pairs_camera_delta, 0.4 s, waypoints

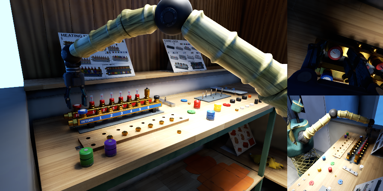R -324 38 815, 0 97 24, 82 -14 56, 58. Base. Camera 1218, 0 -97 -25

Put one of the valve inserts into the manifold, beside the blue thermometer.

position x=+15 y=-14 z=-18 rotation rx=-0.1 ry=-6.9 rz=-1.8 | base forward=+0 left=+0 turn_left=+0.0
